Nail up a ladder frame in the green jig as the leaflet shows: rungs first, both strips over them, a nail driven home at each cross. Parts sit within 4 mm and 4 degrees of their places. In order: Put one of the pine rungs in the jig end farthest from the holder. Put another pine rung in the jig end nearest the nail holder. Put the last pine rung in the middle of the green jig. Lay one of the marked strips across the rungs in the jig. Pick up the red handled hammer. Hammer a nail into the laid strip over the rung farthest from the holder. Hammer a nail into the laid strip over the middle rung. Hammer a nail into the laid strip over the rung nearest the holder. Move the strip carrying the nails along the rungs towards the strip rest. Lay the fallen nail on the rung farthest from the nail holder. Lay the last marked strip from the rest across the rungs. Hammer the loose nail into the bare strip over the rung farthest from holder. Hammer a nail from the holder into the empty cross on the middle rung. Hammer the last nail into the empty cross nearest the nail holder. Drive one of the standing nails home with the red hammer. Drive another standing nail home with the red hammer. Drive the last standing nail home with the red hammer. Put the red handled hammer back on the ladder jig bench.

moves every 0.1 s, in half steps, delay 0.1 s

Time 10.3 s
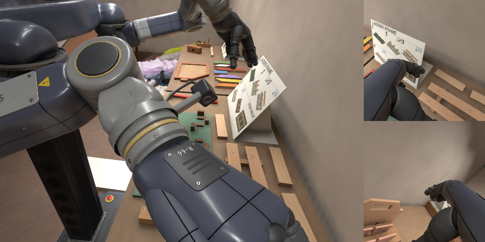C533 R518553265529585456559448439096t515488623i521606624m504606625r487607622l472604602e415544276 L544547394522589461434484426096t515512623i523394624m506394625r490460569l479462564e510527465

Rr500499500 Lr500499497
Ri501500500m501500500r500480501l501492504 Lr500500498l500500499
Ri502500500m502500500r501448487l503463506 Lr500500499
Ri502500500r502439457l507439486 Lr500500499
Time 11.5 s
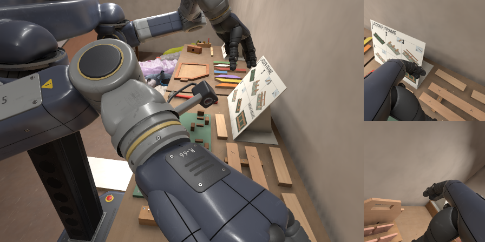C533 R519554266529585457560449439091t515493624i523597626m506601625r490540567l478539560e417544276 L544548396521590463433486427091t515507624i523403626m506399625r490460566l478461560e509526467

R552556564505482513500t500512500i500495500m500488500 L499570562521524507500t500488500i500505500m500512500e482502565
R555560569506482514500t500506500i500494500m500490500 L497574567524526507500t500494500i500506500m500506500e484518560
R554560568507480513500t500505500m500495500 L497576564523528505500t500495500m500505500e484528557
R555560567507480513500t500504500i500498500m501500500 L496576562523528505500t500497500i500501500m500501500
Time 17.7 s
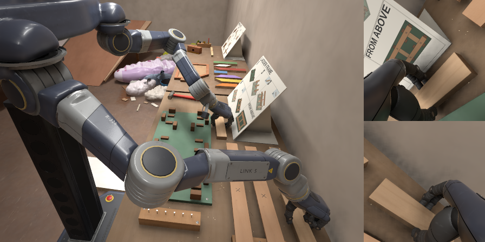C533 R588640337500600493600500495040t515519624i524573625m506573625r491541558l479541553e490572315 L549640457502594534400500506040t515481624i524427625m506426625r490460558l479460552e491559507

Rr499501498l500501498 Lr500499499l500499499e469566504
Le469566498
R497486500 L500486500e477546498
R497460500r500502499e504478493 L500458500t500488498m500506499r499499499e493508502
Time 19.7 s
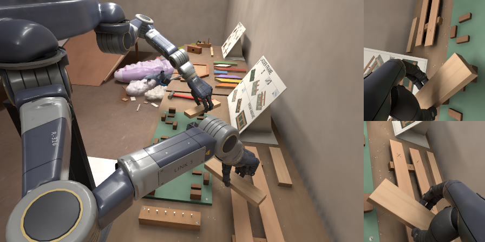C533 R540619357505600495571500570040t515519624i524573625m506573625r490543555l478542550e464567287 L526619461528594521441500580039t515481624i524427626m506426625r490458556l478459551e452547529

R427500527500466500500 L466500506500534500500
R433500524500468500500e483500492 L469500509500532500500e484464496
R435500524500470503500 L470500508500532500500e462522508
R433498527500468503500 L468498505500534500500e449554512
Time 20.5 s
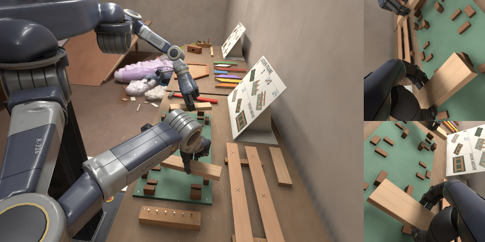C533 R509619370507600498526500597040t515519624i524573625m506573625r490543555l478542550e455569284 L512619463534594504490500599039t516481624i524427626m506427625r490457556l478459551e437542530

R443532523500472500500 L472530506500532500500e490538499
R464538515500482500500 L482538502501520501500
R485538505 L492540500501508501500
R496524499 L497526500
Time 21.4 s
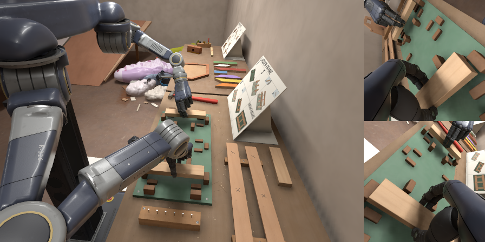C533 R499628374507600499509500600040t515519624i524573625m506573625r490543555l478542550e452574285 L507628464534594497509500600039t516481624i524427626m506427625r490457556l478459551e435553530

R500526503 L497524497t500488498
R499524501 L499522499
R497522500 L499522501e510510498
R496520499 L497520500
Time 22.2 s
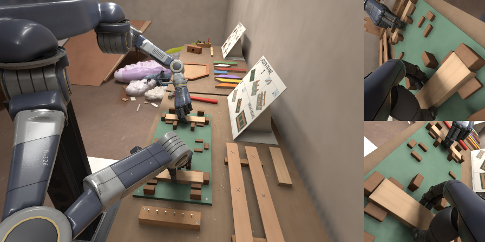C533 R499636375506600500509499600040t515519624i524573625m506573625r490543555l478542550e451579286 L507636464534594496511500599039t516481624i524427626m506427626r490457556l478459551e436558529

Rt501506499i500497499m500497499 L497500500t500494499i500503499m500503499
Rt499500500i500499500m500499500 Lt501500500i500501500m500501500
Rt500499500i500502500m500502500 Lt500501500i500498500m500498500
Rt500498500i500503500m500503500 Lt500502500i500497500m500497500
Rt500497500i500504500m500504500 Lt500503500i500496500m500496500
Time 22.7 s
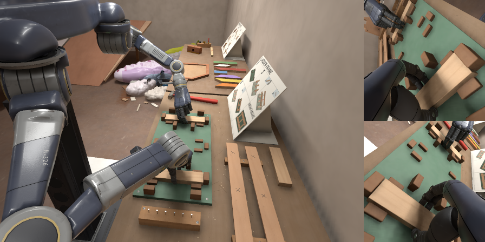C533 R499636375506600500509499600043t515517624i524575625m506575626r490543555l478542550e451579286 L507637464534594496511500599043t516483624i524425626m506425626r490457556l478459551e436558529

Rt500493500i500507500m500508500r500499502l500499501 Lt499507500i500492500m500492500r500501502l500501502
Rt500495500i500506500r500498506l501498505 Lt499505500r500503503l500501504
Rr500499504l500499504 Li500496500r500502506l500501503
Rr500497504l501498504 Lr500501504l501501505
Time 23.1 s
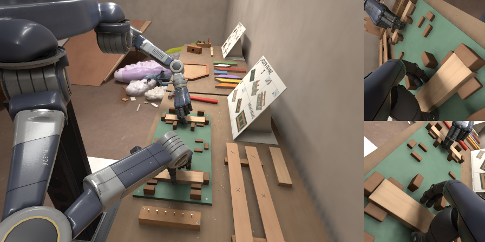C533 R499636375506600500509499600056t515511624i524582625m506583626r490542559l479540554e451579286 L507636464534594496511500599056t515489624i524417626m506417626r490459558l478460554e436558529

Rr500498504l500499504
Rl501499504 Lr500500502l501501504
Rl500500503 Lr500500502l500500502
Rr500500502 Lr500500502
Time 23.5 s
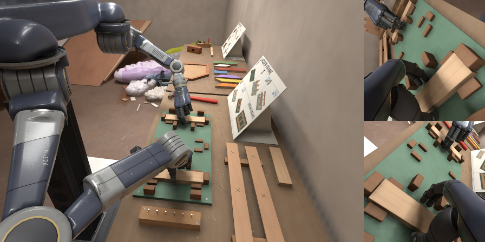C533 R499636375506600500509499600057t515511624i524582625m506583626r490540564l479539559e452579286 L507636464534594496511500599057t515489624i524417626m506417626r490460563l478461559e436558529

Lr500500502
Lr500500502
Rr500501501 Le494514497
L499498499e480546489
Le468570481
Le468574475
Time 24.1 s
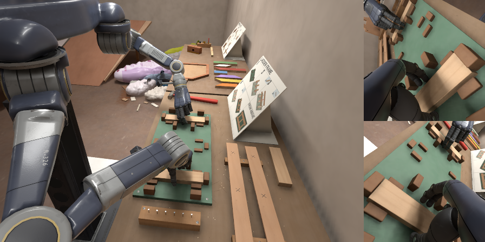C533 R499636375506600500509499600057t515511624i524582625m506583626r490540566l478539559e452579286 L507636464534594496511500599057t515489624i524417626m506417626r490460566l478461559e434563528

Le471576470
Le475578462
Le481576457
Le485574452
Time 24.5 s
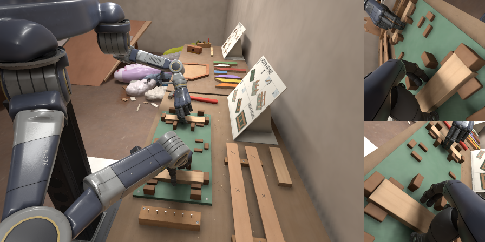C533 R499636375506600500509499600057t515511624i524582625m506583626r490540566l478539559e452579286 L507636464534594496511500599057t515489624i524417626m506417626r490460566l478461559e427580522

Le489574448
Le496570444
Le500566439
Le506564433
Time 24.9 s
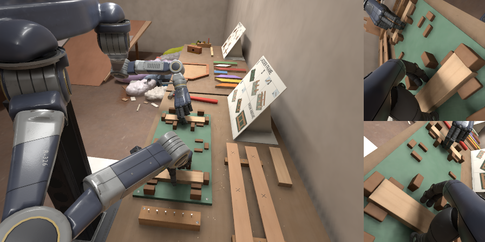C533 R499636375506600500509499600057t515511624i524582625m506583626r490540566l478539559e452579286 L507636464534594496511500599057t515489624i524417626m506417626r490460566l478461559e423596510

Le510560432
Le515552432
Le520546430
Le524542429
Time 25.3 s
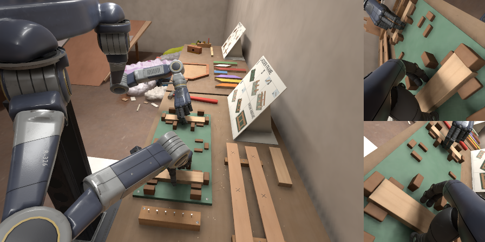C533 R499636375506600500509499600057t515511624i524582625m506583626r490540566l478539559e452579286 L507636464534594496511500599057t515489624i524417626m506417626r490460566l478461559e424609495

Le527536431
Le527528437
Le527522443
R497494500 L499494501e526516456
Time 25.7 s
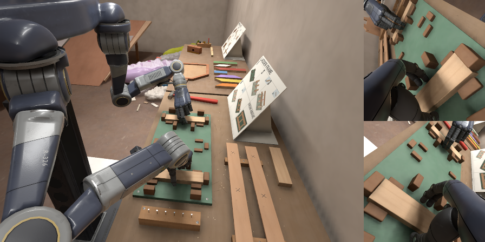C533 R499636375506600500509499600057t515511624i524582625m506583626r490540566l478539559e452579286 L507636464534594496511500599057t515489624i524417626m506417626r490460566l478461559e429618479

R497470500 L497472500e520502497
R500444500 L497448500e515490536
R501424501500502500500 L499428501
R509418505500506500500e524458492 L499422504496498502500
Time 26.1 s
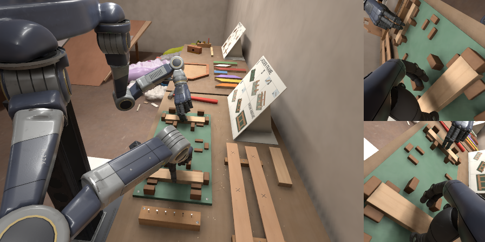C533 R499630375506600500509499600057t515511624i524582625m506583626r490540566l478539559e452576285 L507630464534594497511500599057t515489624i524417626m506417626r490460566l478461559e434619477

R533440509500518500500 L497432514487490502500
R555470514499530501500 L493450524480482503500
R567492517500536500500 L492470528476478505500
R568502518500536500500 L492482531473476505500
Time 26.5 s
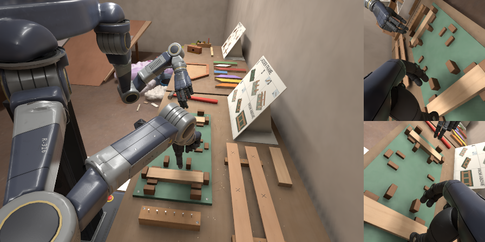C533 R506617376506600499522500598057t515511624i524582625m506583626r490540566l478539559e459569286 L507616467532594491504508600057t515489624i524417626m506417626r490460566l478461559e437615487

R567504517500536500500 L492488531473476505500
R567504517500538497500e542496526 L491488533475476503500
R568504515500538497500e543496530 L491488533475476503500
R570504517499538499500e543500533 L492488531475476503500
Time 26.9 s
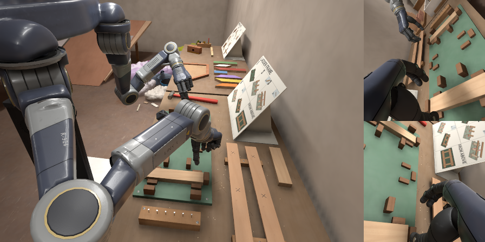C533 R522618380505600497548500587057t515511624i524582625m506583626r490540566l478539559e469569291 L505612473532592478485527595057t515489624i524417626m506417626r490460566l478461559e435616484

R570504517499538499500e543504539 L491488530475478506500
R567504517500536497500e542502540 L491490530475478506500
R567504517501536499500 L491490530475476503500
R568504515500538500500 L491488530475476503500
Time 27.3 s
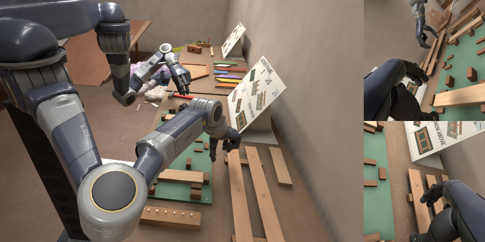C533 R538619384504600495571500570057t515511624i524582625m506583626r490540566l478539559e478569299 L504610480533588466468544584057t515489624i524417626m506417626r490460566l478461559e433617481

R568504515499538499500 L491488530476478505500e507506484
R568504515499536499500 L491490527479480505500e512506481
R568504515499536499500 L493492519483484503500
R568504515500538497500 L495494511487490502500
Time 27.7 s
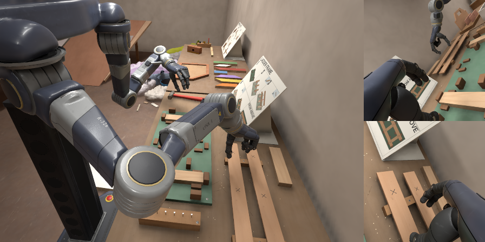C533 R553620387502600494588501547057t515511624i524582625m506583626r490540566l478539559e488570310 L502607486537582456453557567057t515489624i524417626m506417626r490460566l478461559e434618478

R568504515500538497500e535492564
R568504515499536499500e534484569 L497498500500498500500
R568502515499536499500
R568504515499538499500
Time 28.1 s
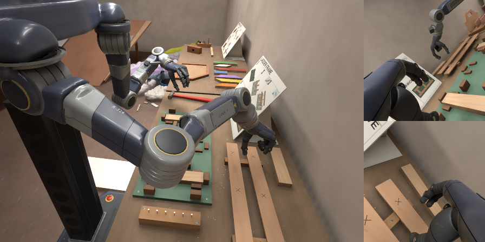C533 R569621391501600493598501520057t515511624i524582625m506583626r490540566l478539559e496568325 L502607488538580453449560561057t515489624i524417626m506417626r490460566l478461559e434619477

R567504514499536499500
R561502514500532497500
R546500510500526497500
R530500504499518499500
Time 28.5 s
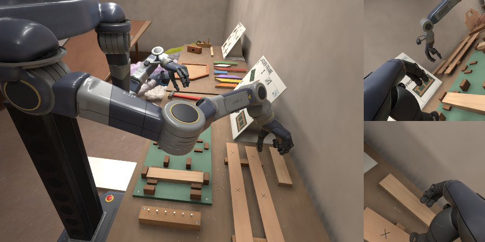C533 R584623394498600493600501493057t515511624i524582625m506583626r490540566l478539559e501565344 L502607488538580454449560562057t515489624i524417626m506417626r490460566l478461559e433619477

R514498500
R503498500500502497500
hold
hold
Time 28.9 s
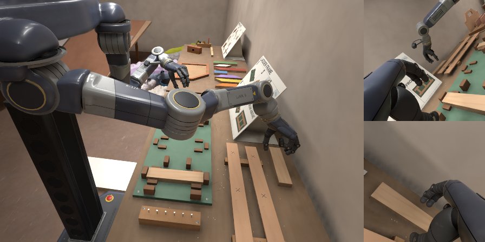C533 R589623395498600493599500485057t515511624i524582625m506583626r490540566l478539559e502564352 L502607488538580454449560562057t515489624i524417626m506417626r490460566l478461559e433619477

hold
hold
R497500497
R496500496
hold
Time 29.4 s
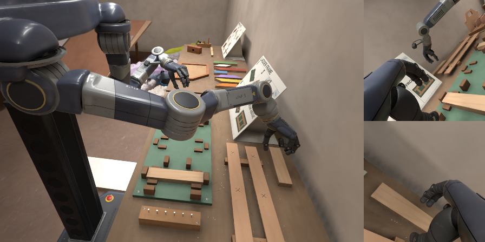C533 R589623395499600493599500485057t515511624i524582625m506583626r490540566l478539559e502564352 L502607488538580454449560562057t515489624i524417626m506417626r490460566l478461559e433619477

hold
hold
R510514498501500501500
R524532498
R527542498
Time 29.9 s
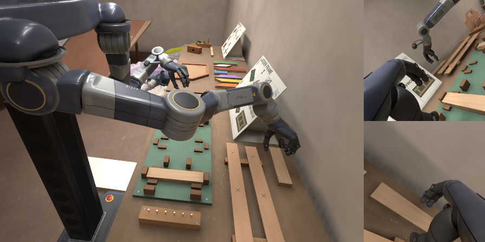C533 R590624395499600493599500485057t515511624i524582625m506583626r490540566l478539559e501564354 L502607488538580454449560562057t515489624i524417626m506417626r490460566l478461559e433619477

R523540497
R510524496
hold
L497498497
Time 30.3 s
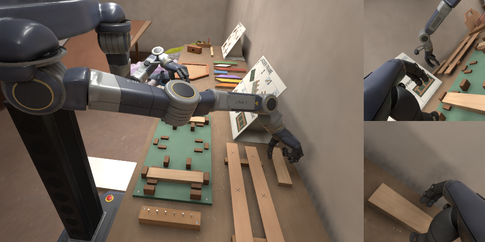C533 R595632395498600493599501485057t515511624i524582625m506583626r490540566l478539559e499565368 L502607488538580454449560562057t515489624i524417626m506417626r490460566l478461559e433619477

hold
R497498497501500499500
R499498499508500497500
R498498496517500497500
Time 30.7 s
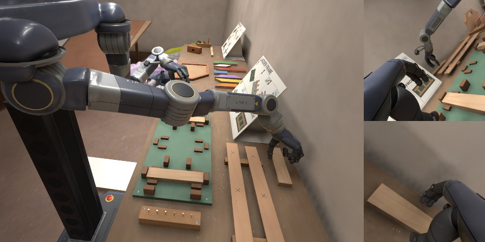C533 R595632394498600494599501485057t515511624i524582625m506583626r490540566l478539559e499565368 L502607488538580454449560562057t515489624i524417626m506417626r490460566l478461559e433619477

R500500492523500497500
R500502492527500495500
R500512494524500495500
R500524494517500497500
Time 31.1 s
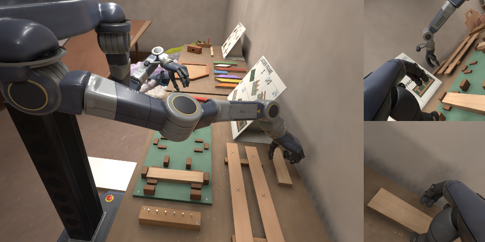C533 R595633394502600509599500485057t515511624i524582625m506583626r490540566l478539559e500569355 L502607488538580454449560562057t515489624i524417626m506417626r490460566l478461559e433619477

R499528499510500498500
R497528497
R496518499
hold
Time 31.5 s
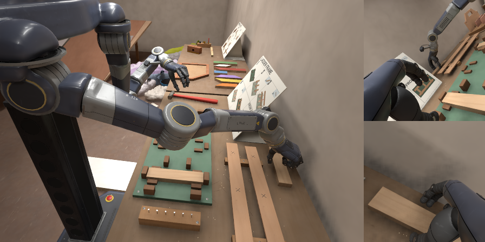C533 R596639394503598517599500485057t515511624i524582625m506583626r490540566l478539559e499573354 L502607488538580454449560562057t515489624i524417626m506417626r490460566l478461559e433619477

hold
R497498497
hold
Rt500506500i500495500m500495500
hold
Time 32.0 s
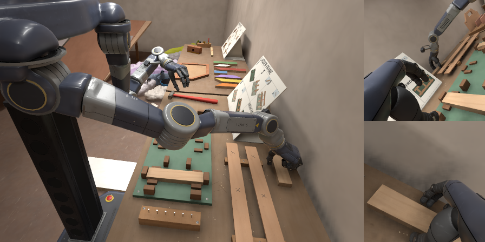C533 R596640394503598517599500485057t515511624i524582625m506583626r490540566l478539559e499573354 L502607488538580454449560562057t515489624i524417626m506417626r490460566l478461559e433619477

Ri500495500m500495500
Rt500504500i500495500m500495500
Rt500504500i500495500m500495500
Ri500495500m500494500
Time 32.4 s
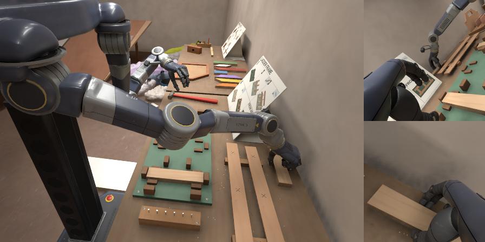C533 R596640394503598517599500485043t515517624i524575625m506576626r490540566l478539559e499573354 L502607488538580454449560562057t515489624i524417626m506417626r490460566l478461559e433619477

Rt500499500i499500500m500494500
Rt500504499i500499499m500498499
Rt500509499i500497500m500498499r500500498l501500498
Rt501514498i500495499m500497498r500500497
Rt500512498m500495498r500500497l501500497
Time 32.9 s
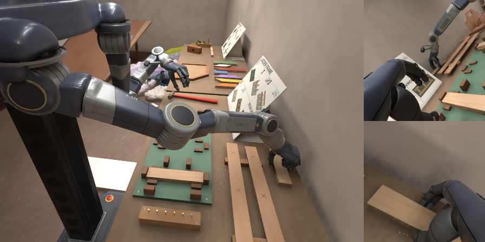C533 R596640394503598517599500485041t515518624i524574625m506573626r490540566l479539559e499573354 L502607488538580454449560562057t515489624i524417626m506417626r490460566l478461559e433619477

Rt501512498i499493499m500493498r500500497
Rr500500497l501500497
Rr500500497
Rr500500497l500500498
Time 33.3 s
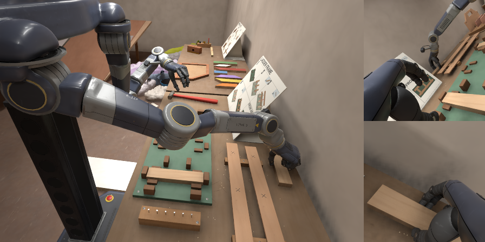C533 R596640394503598517599500485039t515519624i524573625m507573625r490540561l480539555e499573354 L502607488538580454449560562057t515489624i524417626m506417626r490460566l478461559e433619477

R496488499r500500497l500500498
R497464500e505482483
R496436499500498500500
R490412499500496500500m499494499r499501499l500501499
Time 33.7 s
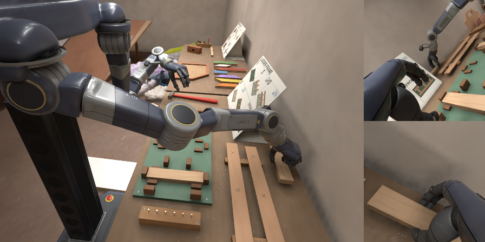C533 R596635394503598517599499485039t515519624i524573625m507573625r491540558l479539553e499572352 L502607488538580454449560562057t515489624i524417626m506417626r490460566l478461559e433619477

R476412502500490500500
R455436510501478501500
R437466514500468503500r500501499l500501499
R428488514499464501500e486512442
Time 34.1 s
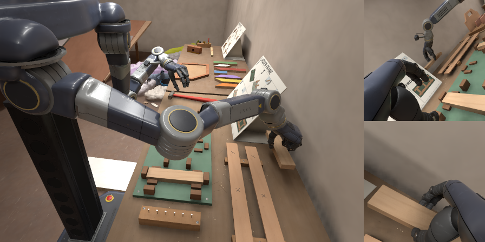C533 R589619396501598518600499497039t515519624i523573625m506573626r490541557l479540552e500568340 L502607488538580454449560562057t515489624i524417626m506417626r490460566l478461559e433619477

R427498516500464500500e485512447
R428500517501464501500m500494498r500501499l500501499
R428500517501464501500
R428500517501464501500
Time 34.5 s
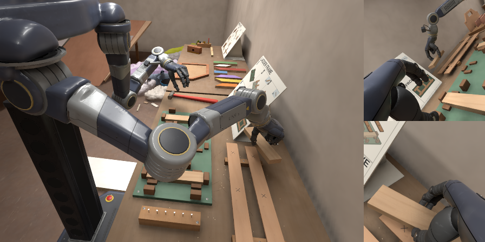C533 R574618400497599517597499524039t515519624i523573625m506573626r490542556l478542551e496571328 L502607488538580454449560562057t515489624i524417626m506417626r490460566l478461559e433619477

R428500517501464501500
R428500517500464500500
R428500517499464501500e487508479
R428500517500464503500e490504482
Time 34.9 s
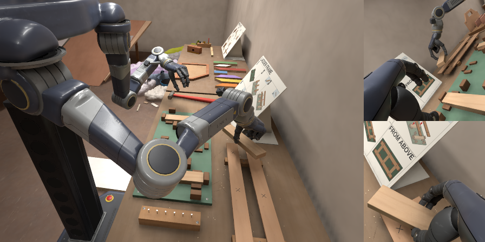C533 R558619404492599515587499549039t516519624i523573625m506573625r490542556l478542550e492576322 L502607488538580454449560562057t515489624i524417626m506417626r490460566l478461559e433619477

R431500517501464501500e490508485
R431500517500464500500e490510488
R428498517500466500500e490510490
R428498517501466501500e490508490
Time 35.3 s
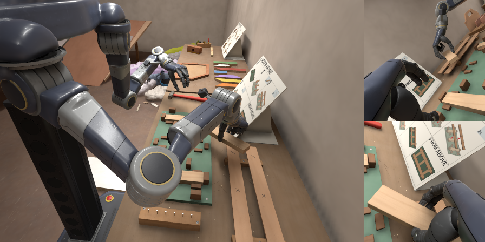C533 R542619408488599512570500571039t516519624i523573625m506573625r490542556l478542550e489577318 L502607488538580454449560562057t515489624i524417626m506417626r490460566l478461559e433619477

R430500516501464501500
R431500517500464500500
R430498519499466501500
R428498517499466501500
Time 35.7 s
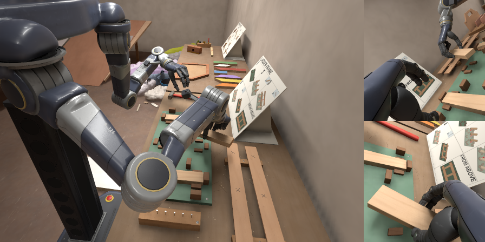C533 R527619413485599509549500587039t516519624i523573625m506573625r490542556l478542550e487579316 L502607488538580454449560562057t515489624i524417626m506417626r490460566l478461559e433619477

R428500517500464500500e502502504
R428500517500464500500e503500506
R432504516500466500500e502506510
R438522516501470501500e497516511
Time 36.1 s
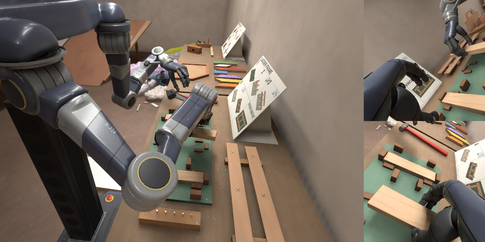C533 R511619417484599504523500597039t516519624i523573625m506573625r490542556l478542550e487580317 L502607488538580454449560562057t515489624i524417626m506417626r490460566l478461559e433619477

R451536511501476501500
R473538505500488500500
R490532502500496500500
R497516500
